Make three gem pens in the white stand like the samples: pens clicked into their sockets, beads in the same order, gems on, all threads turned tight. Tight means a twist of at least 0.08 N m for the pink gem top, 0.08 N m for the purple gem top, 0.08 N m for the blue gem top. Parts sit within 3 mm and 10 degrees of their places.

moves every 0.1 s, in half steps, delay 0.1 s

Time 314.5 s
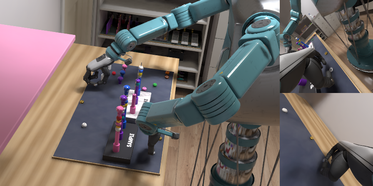C529 R478724663496600499403496477003t518533606i518558608m506545564e561660707 L532726564501600504483504402014t517474607i517433608m506456574e558635494

R567426483500474500500
R573430483499474498500
R577434481499474498500
R577434481499474498500e522466547
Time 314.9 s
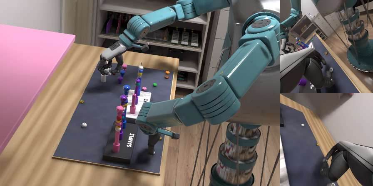C529 R492709659496600499408496460003t518533606i518558608m506545564e566655720 L532726564501600504483504402014t517474607i517433608m506456574e558635494

R577432481499474498500e519464542
R577434481499474498500e520466537
R576434480500474500500t500503499i501495498e517468532
R574442480500474500500
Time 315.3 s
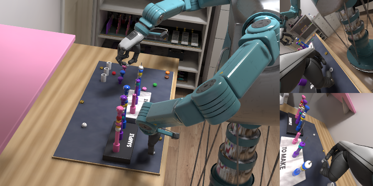C529 R508695655496600498417496444003t518533606i518558608m506545564e571648729 L532726564501600504483504402014t517474607i517433608m506456574e558635494

R557462485499478498500
R537486491499484498500
R519498494499492498500
hold
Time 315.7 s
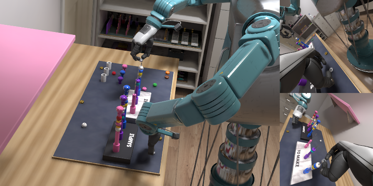C529 R518688653497600498426496433003t518533607i519557608m506545564e574644733 L532726564501600504483504402014t517474607i517433608m506456574e558635494

R500500500
hold
hold
R499496503
R499492503
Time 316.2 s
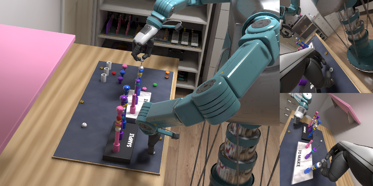C529 R519688653497600497426496433003t518533607i519557608m506545564e575644733 L532726564501600504483504402014t517474607i517433608m506456574e558635494

R499494503
hold
hold
hold
R500506500 L500516500
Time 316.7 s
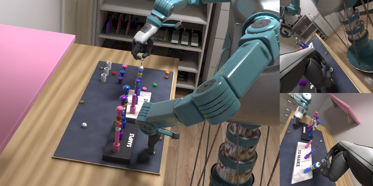C529 R518687653497600497426496433003t518533607i519557608m506545564e575643733 L532726564501600504483504402014t517474607i517433608m506456574e558635494

R500512500 L499530498
R500516500 L499534498
R500516500 L500528500
R500518500 L503516501
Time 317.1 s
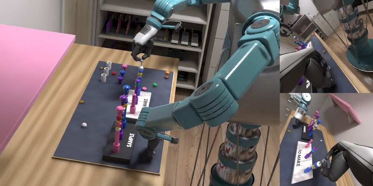C529 R518689653497600497426496433003t518533607i519557608m506545564e575644733 L532730564501600504483504402014t517474607i517433608m506456574e557638495

R500518500 L500506500
hold
R500504500
hold
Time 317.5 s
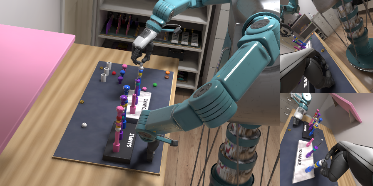C529 R519693653497600497426496433003t518533607i519557608m506545564e575645733 L532732564500600504483504402014t517474606i517433608m506456574e557639496

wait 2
Rt500502499i501498499 Lt500495500i500505500
Rt500499500i500499500
Ri500501500
Rt500498500i499502500 Li500505500
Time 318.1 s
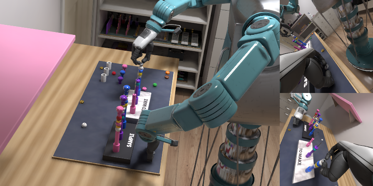C529 R519693653497600497426496433003t518533607i519557608m506545564e576645733 L532732564500600503483503402011t517472606i518436608m506456574e557639496

Rt500497500i499505500m500500501
Rt500492501i499510500m500499505 Lt500498500i500505500
Rt499493499i499510499m500500506 Lt501497500i501505500
Rt499496499i499507499m500500506
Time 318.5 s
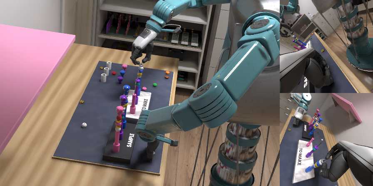C529 R519693653497600497426496433009t518529607i518562608m506544566e576645733 L532732564500600504483504402006t517469606i518440608m506456574e557639496

Rm500500505 Lt500501500i500501500
Rm500499504 Lt500499499i500502499m500500499
Lt500498499i500503498m500500497
Lt500497499
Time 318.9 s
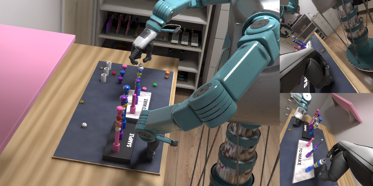C529 R519693653497600497426496433016t517525606i517569607m506544573e576645733 L532732564500600504483504402005t518469606i518441608m506456574e557639496

Lm500500497
L502502499i500504499m500500497
Lt500498500m500500497
Lm500500497
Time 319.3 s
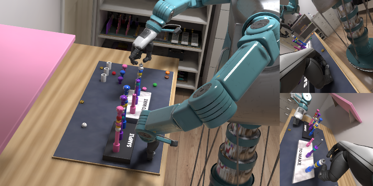C529 R519693653497600497426496433016t517525606i517569607m506543574e576645733 L532732564500600504483504402003t518467605i518441607m507456570e557639496

hold
Lm500500497
L502502499
L502500499
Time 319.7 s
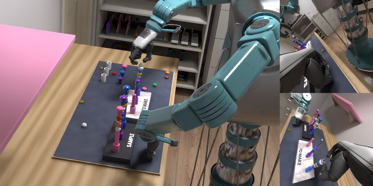C529 R519693653497600497426496433016t517525606i517569607m506543574e576645733 L532732564500600504483504402003t518467606i518442608m507456567e557639496

hold
Lt500499499m500499499
L500498500t500500499i500502499m500499501
Lm500500502
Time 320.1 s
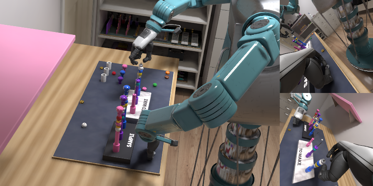C529 R518693653497600497426496433016t517525606i517569607m506543574e576645733 L532732564501600504483504402003t517467606i518442608m507456565e557639496

L500496500
L500496500t500499500i500503500
L500494500m500500501
L500492500i500502500
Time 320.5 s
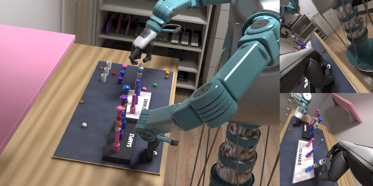C529 R518693653497600497426496433016t517525606i517569607m506543574e576645733 L532731564501600504483504402002t517467605i519443607m507456567e557639495

Lt500498500i500502499
Lm500500501
Lt500496500i500504500m500500507
Lt500496501
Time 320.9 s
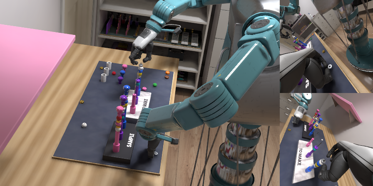C529 R518693653497600497426496433016t517525606i517569607m506543574e576645733 L532730564501600504483504402000t517465606i519445607m507456567e558638495

Lt500496501
L500502500t500506500i499490500
L500508500t500512501i498484500
L500510500
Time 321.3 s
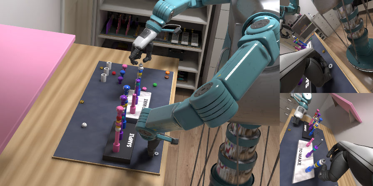C529 R518693653497600497426496433016t517525606i517569607m506543574e576645733 L532731564501600504483504402000t517462607i519447608m507456574e558638495

hold
L500502500t500502499
Lt500501499
hold
hold
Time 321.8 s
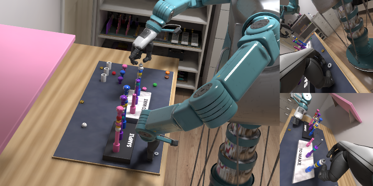C529 R518693653497600497426496433016t517525606i517569607m506543574e576645733 L532732564501600504483504402014t518473606i517432608m507456574e558639496

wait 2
L500494500500498500500
L500482500500492500500
L500478500500482500500e508478488
L500480500500472500500e510476487
L500486500500466500500
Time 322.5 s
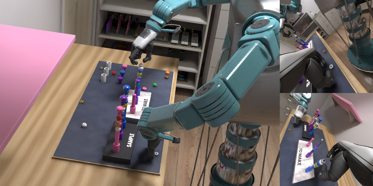C529 R518693653497600497426496433016t517525606i517569607m506543574e576645733 L532729564500600504489504401014t518473606i517432608m507456574e559637494

L501488497500464500500
L499490498500468500500
L500492500500474500500
L501494502502484499500
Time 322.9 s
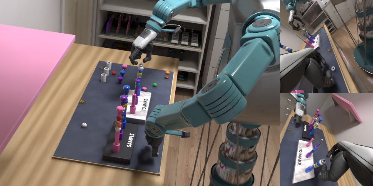C529 R519693653497600497426496433016t517525606i517569607m506543574e576645733 L532726564499600503514503401014t518473606i517432608m507456574e561633491

hold
L500500500500498500500
hold
hold
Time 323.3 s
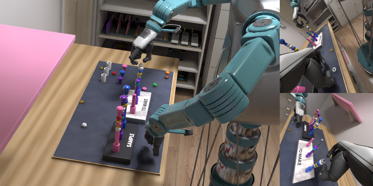C529 R518693653497600497426496433016t517525606i517569607m506543574e576645733 L532726564499600504521504402014t518473606i517432608m507456574e562632491

R500488511500504500500 L504494498500508500500
R503482527500512500500 L507490497500518500500
R506502556500520500500 L510486498500528500500
R508530583500526500500 L512486497500534500500
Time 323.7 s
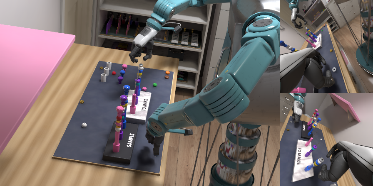C529 R519691655497600497424496435016t517525606i517569607m506543574e577644734 L533725564499600504515504401014t518473606i517432608m507456574e562631490

R508544598500526500500 L510490498500536500500
R506548599500528500500 L508498499500534500500
R506550599500528500500 L504512500500526500500
R508550598500528500500 L502522499500516500500
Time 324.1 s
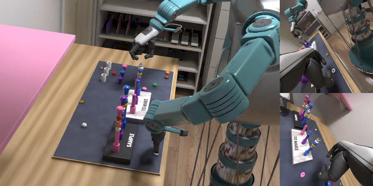C529 R520698674496600498413496451016t517525606i517569607m506543574e591642742 L535723563500600504490504401014t518473606i517432608m507456574e562632491

R510548598500528500500 L500516500
R508546598502528499500 Le491496504
R507546596502528499500
R507548596500528500500
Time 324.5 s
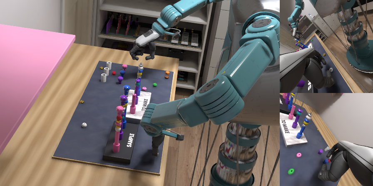C529 R522709695497600499405496470016t517525606i517569607m506543574e602638746 L536726563500600504483504402014t518473606i517432608m507456574e560634493

R507550596500528500500
R507552590500526500500
R506550562501520502500e504506498
R502546532501512502500
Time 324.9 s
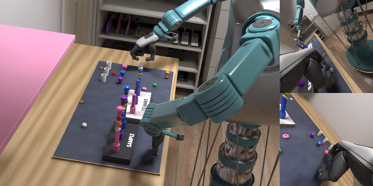C529 R524719715497600499401497490016t517525606i517569607m506543574e607637747 L535726563500600504483504401014t518473606i517432608m507456574e559633493

R500530511502506499500
hold
hold
hold
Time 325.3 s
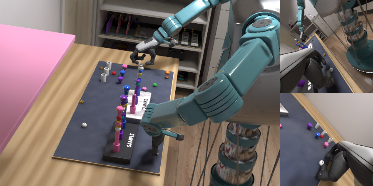C529 R524726720497600500400497496016t517525606i517569607m506543574e606639746 L535726563500600504483504401014t518473606i517432608m507456574e559633493

L499516498
L499530498
L500534500
L500528500
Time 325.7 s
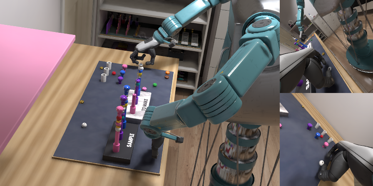C529 R524726720496600500400496495016t517525606i517569607m506543574e606639746 L535729563500600504483504401014t518473606i517432608m507456574e559635494

L500516500
L500506500
hold
hold
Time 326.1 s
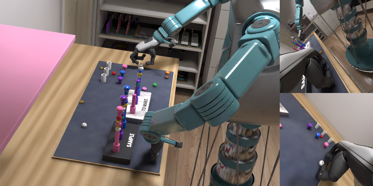C529 R524726720496600500400496495016t517525606i517569607m506543574e606639746 L535732563500600504483504401014t518473606i517432608m507456574e558637495

Lt500496501i501505500
hold
hold
R500500500 Lt500496500i500505500
Li500505500
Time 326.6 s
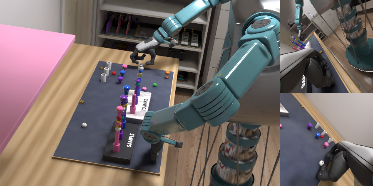C529 R524726719496600500400496495016t517525606i517569607m506543574e606639746 L535732563500600504483504401010t518472606i518437608m507456574e558637495

Li500505500
Lt500497500i501505500
Lt500496500i501505500
Lt500499500i500501500
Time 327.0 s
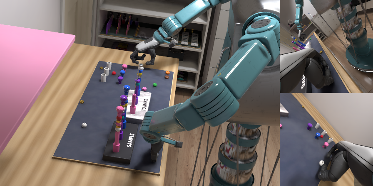C529 R524726720496600500400496495016t517525606i517569607m506543574e606639746 L535732563500600504483504401005t518469606i518442608m507456574e558637495

Lt500499499i500502499m500500499
Lt500498498i500503498m500500497
hold
Lt501497499i501504498m500500497
Lm500500497
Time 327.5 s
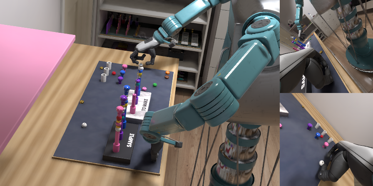C529 R524726720496600500400497495016t517525606i517569607m506543574e606639746 L535732563500600504483504401004t518468606i518443607m507456572e558637495

hold
Lt500498499m500500497
hold
Lm500500497
hold
